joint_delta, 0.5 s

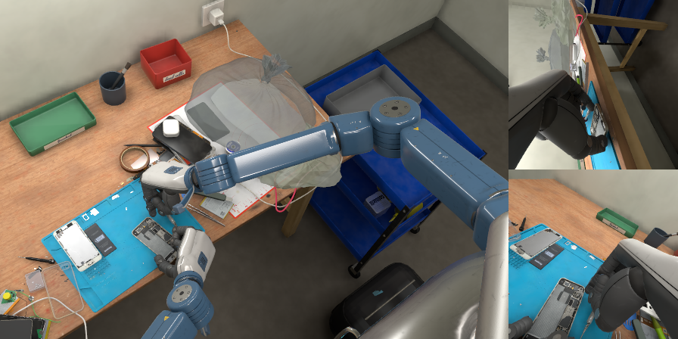R joints 65 21 -93 88 36 -48 75, 749 112 37, -7 26 -96, 97 26 0, 0, tips 29 62 114, 25 67 177, 9 62 106, -14 57 94, -31 55 85. L joints 30 48 -72 118 -7 -42 1, 639 126 19, 73 19 -66, -26 96 -1, 38, tips 19 -24 176, 21 -105 178, 9 -62 94, -14 -59 84, -30 -58 76. Torso joints 419. Camera 178 408 1323, 35 -40 -85, -59 -79 13

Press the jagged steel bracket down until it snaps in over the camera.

R493488497517471470514500t500500500i500500500m500500500r500499501l500500500 L500500499498501501500485t502494499i501506499m500500500r499500500l501500500
